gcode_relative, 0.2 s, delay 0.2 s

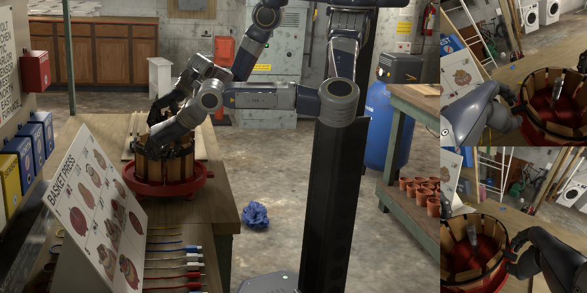R 509 -83 149, 12 32 -94, 95 -33 1, 27, tips 15 25 124, 24 68 125, 6 68 125, -10 40 65, -22 40 58. L 581 117 150, -11 -33 -94, -95 32 0, 29, tips 15 -25 125, 24 -69 125, 6 -68 125, -10 -40 65, -22 -40 58. Base. Camera 991 1280 621, -42 -84 -34, -90 43 4

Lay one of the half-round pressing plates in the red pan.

T1 G91 G1 X-2.8 Y-8.4 Z30.8 A-0.5 B0.1 C-1.0 S27.3
T2 G91 G1 X-4.9 Y4.7 Z33.4 A0.5 B-0.3 C0.5 S28.6
T2 M100 (little) -0.4 0.6 1.1
